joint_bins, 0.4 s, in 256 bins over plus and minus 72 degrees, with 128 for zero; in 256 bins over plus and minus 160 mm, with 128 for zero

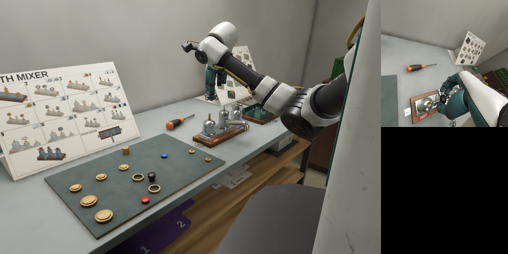R joints 28 45 92 15 -95 49, 484 -568 179, 0 0 -100, 54 -84 0, 26, tips 15 26 124, 23 66 126, 6 66 125, -10 43 56, -22 42 51. Torso joints 352. Base. Camera 79 219 434, 48 -78 -39, -85 -53 2

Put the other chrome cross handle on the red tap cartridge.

127 128 128 128 129 128 29 128 128 128 128 128 128 128 128 128 128 128 128 128 128 128 128 128 128 128
